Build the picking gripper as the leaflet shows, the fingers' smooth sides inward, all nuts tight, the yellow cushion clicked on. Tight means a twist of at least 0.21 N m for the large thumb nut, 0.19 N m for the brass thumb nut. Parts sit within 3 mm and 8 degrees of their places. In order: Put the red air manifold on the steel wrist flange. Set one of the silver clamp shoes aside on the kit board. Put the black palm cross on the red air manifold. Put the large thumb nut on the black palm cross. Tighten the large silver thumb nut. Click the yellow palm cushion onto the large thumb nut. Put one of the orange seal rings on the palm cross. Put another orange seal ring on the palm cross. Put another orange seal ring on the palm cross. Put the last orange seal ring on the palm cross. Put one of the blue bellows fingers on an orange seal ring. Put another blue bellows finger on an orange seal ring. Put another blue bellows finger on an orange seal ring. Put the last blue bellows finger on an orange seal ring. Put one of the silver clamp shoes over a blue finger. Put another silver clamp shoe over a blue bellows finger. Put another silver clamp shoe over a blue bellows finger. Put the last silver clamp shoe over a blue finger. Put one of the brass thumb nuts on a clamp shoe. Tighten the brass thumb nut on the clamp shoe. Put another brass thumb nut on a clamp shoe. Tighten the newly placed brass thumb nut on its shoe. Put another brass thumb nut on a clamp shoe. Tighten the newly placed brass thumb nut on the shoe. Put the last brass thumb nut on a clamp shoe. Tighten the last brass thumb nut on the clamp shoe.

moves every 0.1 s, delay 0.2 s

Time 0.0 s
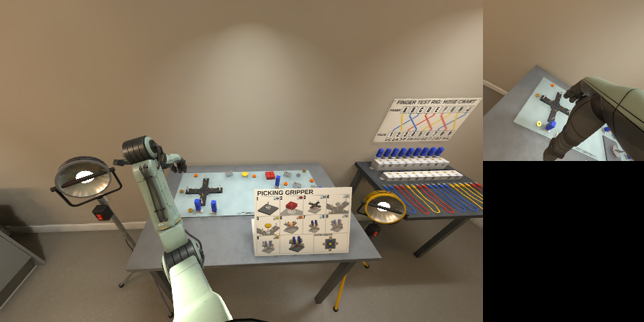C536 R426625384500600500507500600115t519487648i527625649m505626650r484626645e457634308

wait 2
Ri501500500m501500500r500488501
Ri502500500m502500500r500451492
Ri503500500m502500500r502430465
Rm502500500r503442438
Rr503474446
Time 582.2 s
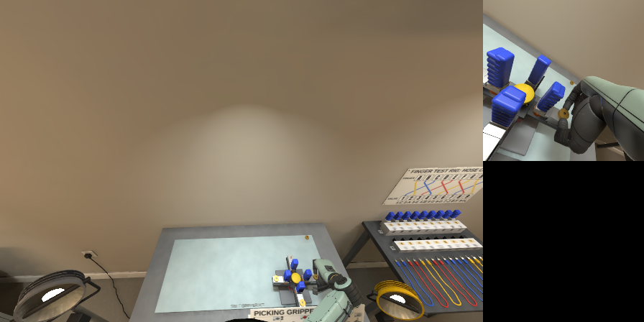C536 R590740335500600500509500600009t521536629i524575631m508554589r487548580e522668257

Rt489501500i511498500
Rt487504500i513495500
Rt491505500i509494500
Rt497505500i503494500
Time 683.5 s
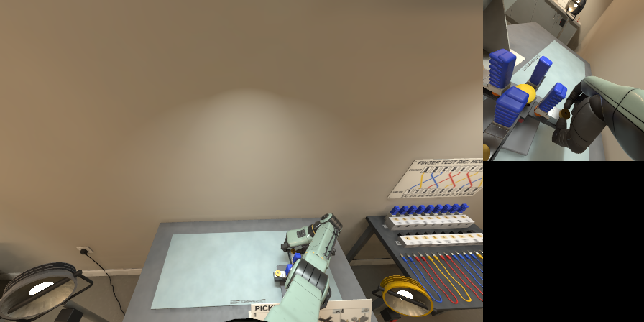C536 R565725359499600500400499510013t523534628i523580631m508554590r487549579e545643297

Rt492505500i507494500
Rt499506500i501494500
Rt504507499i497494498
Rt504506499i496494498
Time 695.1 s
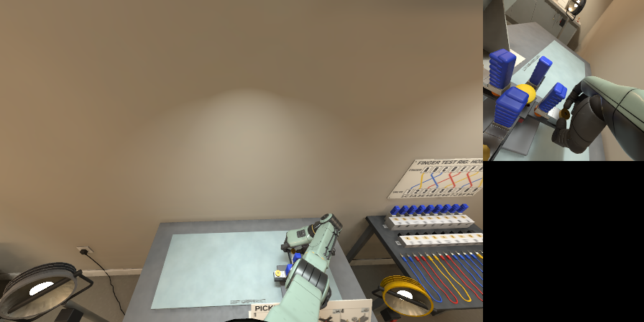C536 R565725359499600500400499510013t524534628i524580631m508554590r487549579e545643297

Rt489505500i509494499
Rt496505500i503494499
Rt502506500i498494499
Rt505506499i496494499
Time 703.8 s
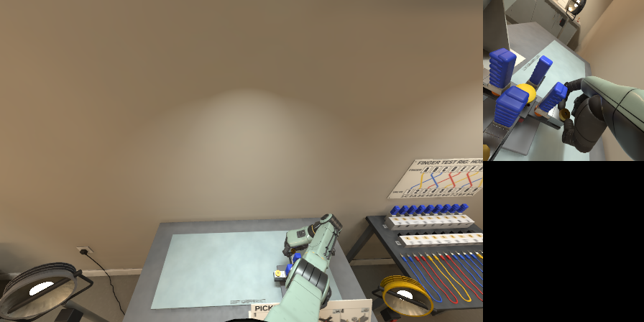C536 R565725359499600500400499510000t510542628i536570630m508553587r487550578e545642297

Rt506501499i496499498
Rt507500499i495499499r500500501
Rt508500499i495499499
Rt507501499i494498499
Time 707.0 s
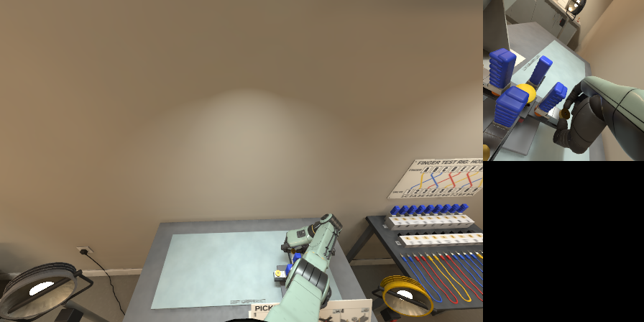C536 R565725359499600500400499510013t522534628i524579631m508553589r487550579e545642297

Rt490505500i509494500
Rt497505500i504495500
Rt502506500i498494499
Rt504506499i496494498
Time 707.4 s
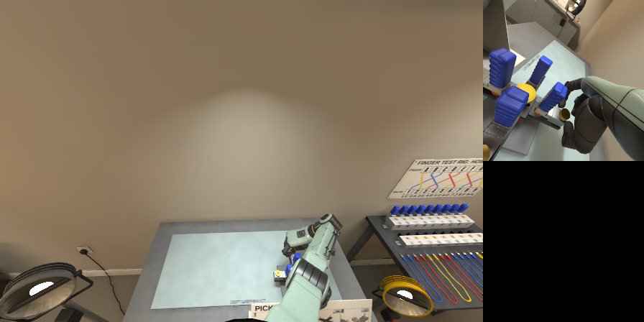C536 R565725359499600500400499510007t507538628i538574631m508553589r487550579e545642297

Rt504504499
Rt504502499i497497499
Rt505501499i497498499
Rt506500499i496499499
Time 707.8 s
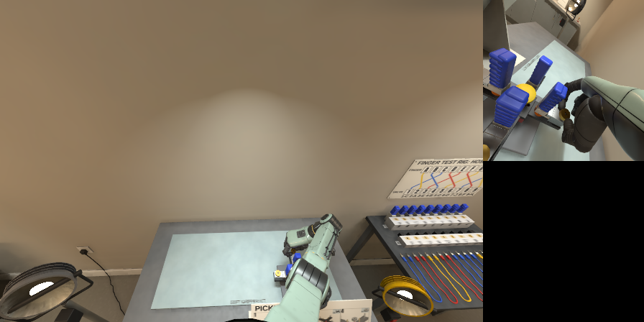C536 R565725359499600500400499510001t510542628i535570631m508553589r487550579e545642297

Rt507500499i495499499
Rt508501499i494499499
Rt508501498i494498498
Rt507502498i495498498
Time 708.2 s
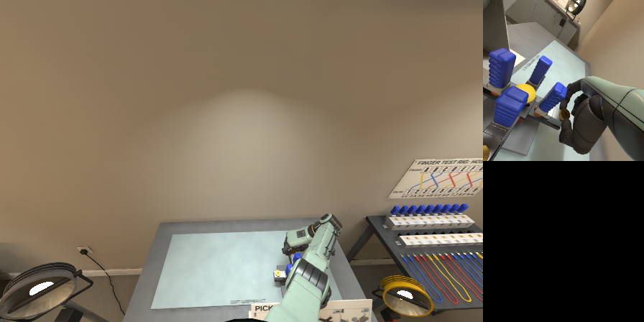C536 R565725359499600500400499510005t515539628i531573631m508553589r487550579e545642297

Rt506502498
Rt503498500i498500500
Rt502497500i499503500
Rt500497500i499504500
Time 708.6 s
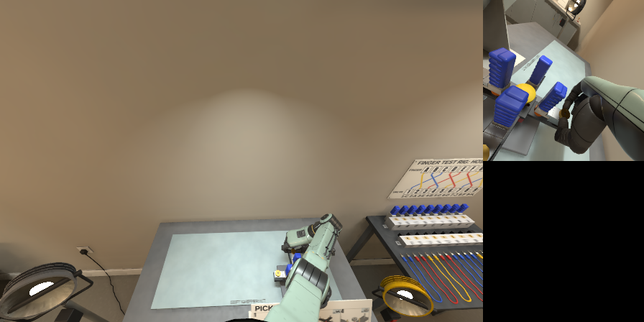C536 R565725359499600500400499510008t522538628i525576631m508553589r487550579e545642297

Rt497498500i503503500
Rt491500500i508500500
Rt487502500i513496499
Rt487504500i511494499
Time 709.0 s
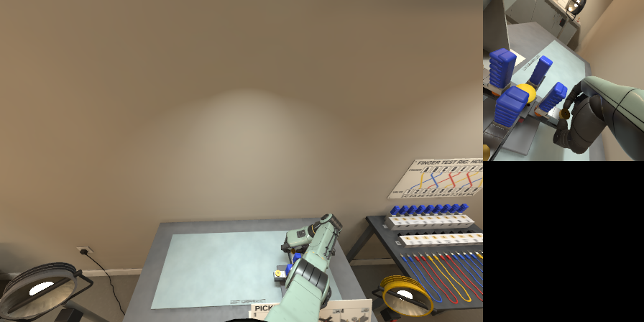C536 R565725359499600500400499510013t520534628i526580631m508553589r487550579e545642297

Rt494505500i506494499
Rt500506500i500494500
Rt504506499i496494499
Rt505505499i496495499
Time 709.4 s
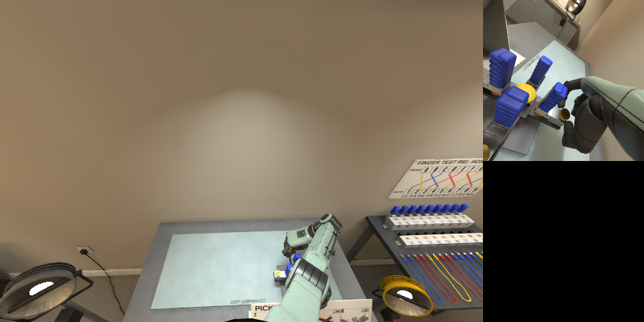C536 R565725359499600500400499510005t507539628i538573630m508553589r487550579e545642297

Ri497497499
Rt504501499i497498499
Rt505501499i496499499
Rt506500499i495499499
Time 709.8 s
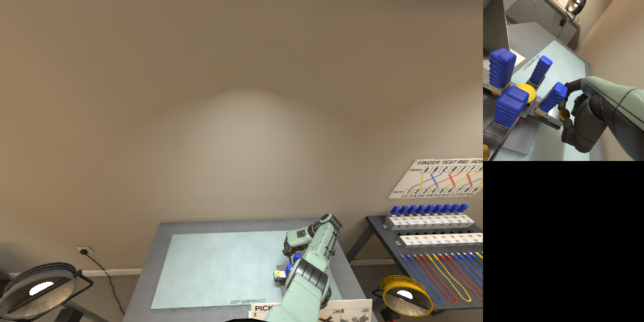C536 R565725359499600500400499510001t510542628i535570631m508553589r487550579e545642297

Rt507501499i494499499
Rt508501499i494499498
Rt508502498i495498498
Rt507502498i496497498
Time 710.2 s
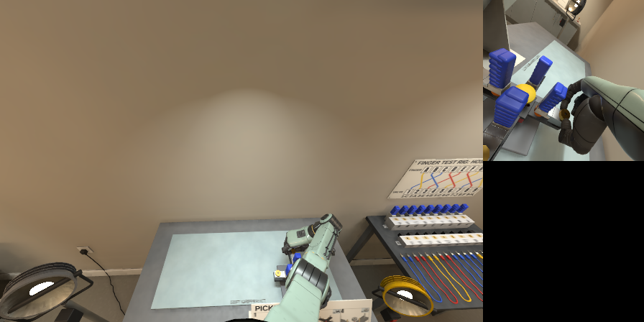C536 R565725359499600500400499510006t515539628i529574631m508553589r487550579e545642297

Rt503499500i497500500
Rt502498500i499502500
Rt501497500i500504500
Rt499497499i502503499
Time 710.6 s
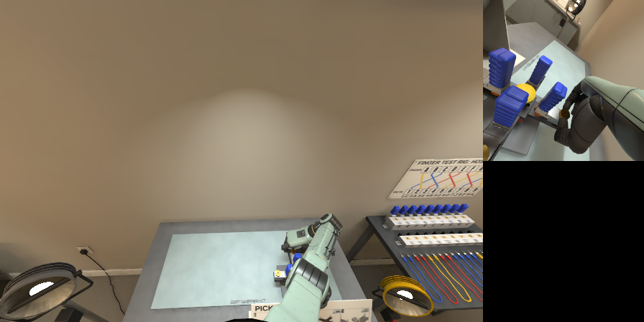C536 R565725359499600500400499510009t521537628i523576631m508553589r487550579e545642297

Rt494499500i507501500
Rt488501500i511498500
Rt487504500i512495500
Rt491504500i508494500
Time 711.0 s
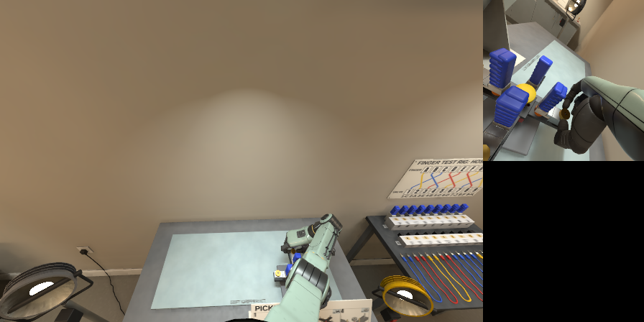C536 R565725359499600500400499510013t518534628i529579631m508553589r487550579e545642297

Rt498505500i502494500
Rt502506500i497494499
Rt504507499i495494498
Rt504504500
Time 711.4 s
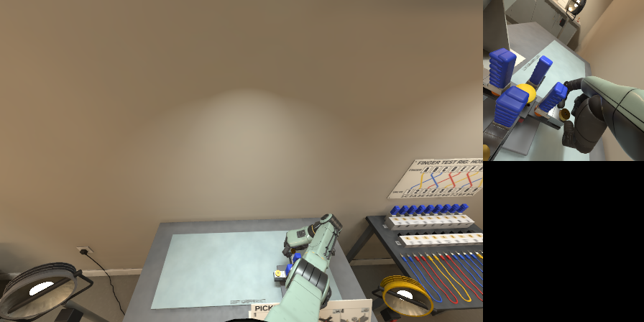C536 R565725359499600500400499510004t508539628i538572631m508553589r487550579e545642297

Rt504502499i497498499
Rt505501499i497498499
Rt506500499i496499499
Rt507500499i495499499
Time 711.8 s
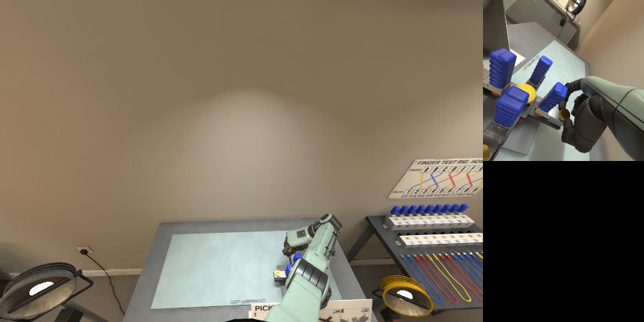C536 R565725359499600500400499510001t510542628i534571631m508553589r487550579e545642297

Rt508501498i494499498
Rt508501498i494498498
Rt507502498i495497498
Rt506502499
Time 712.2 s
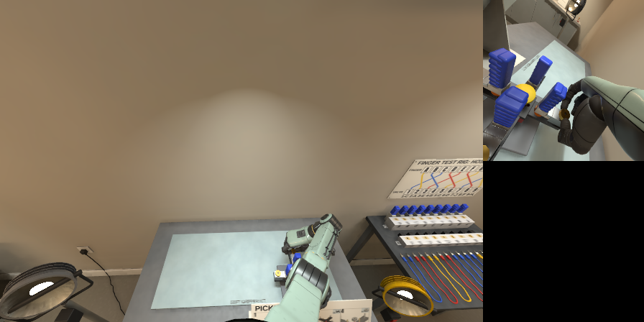C536 R565725359500600500400499510006t517538628i528574631m508553589r487550579e545642297

Rt503498500i499501500
Rt502497500i500504500
Rt500497500
Rt495498500i504502500
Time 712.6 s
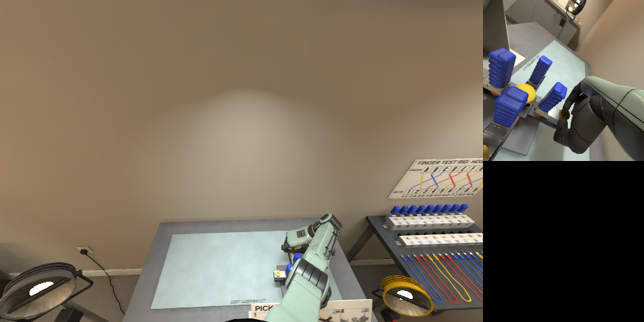C536 R565725359499600500400499510009t522536628i524576631m508553589r487550579e545642297

Rt490500500i509499500
Rt486503500i512496500
Rt488504500i510495500
Rt495505499i505494499
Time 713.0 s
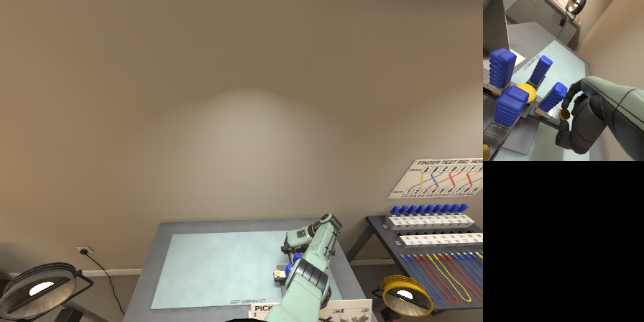C536 R565725359499600500400499510012t515534628i531579631m508553589r487550579e545642297

Rt501506499i499494499
Rt505507499i496493498
Rt505505500i496495499
Rt504502500i497497499
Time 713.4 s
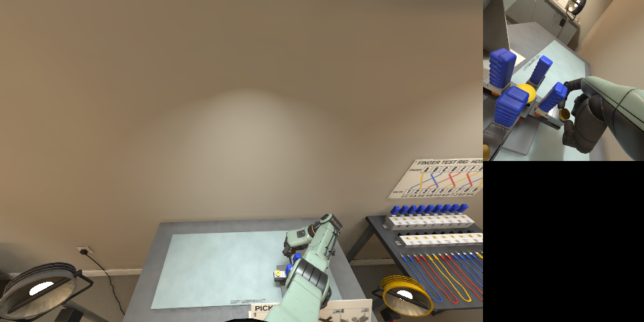C536 R565725359499600500400499510002t508541627i537571630m508553589r487550579e545642297

Rt504501499i496498499
Rt506501499i496499499
Rt507500499i495499498
Rt508501499i495499498
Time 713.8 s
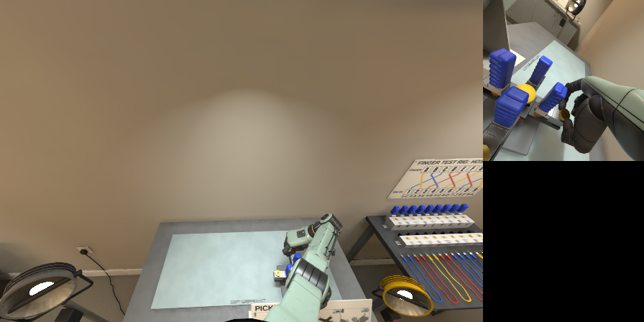C536 R565725359499600500400499510002t511541628i534571631m508553589r487550579e545642297

Rt507501499i494498499
Rt507502499i495498499
Rt506502499i496497499
Rt504499499i498500499
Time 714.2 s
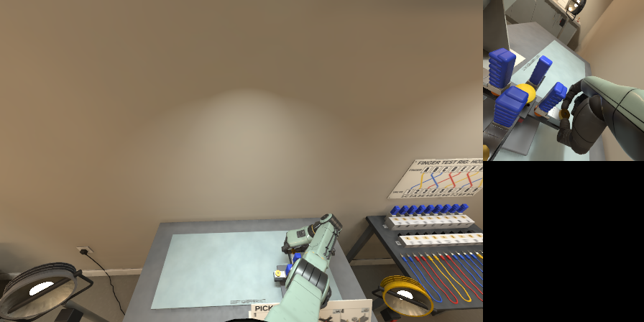C536 R565725359499600500400499510007t518538628i527575631m508553589r487550579e545642297

Rt502498499i499503499
Rt501497499i500504499
Rt498498500i502503500
Rt492499500i507500500
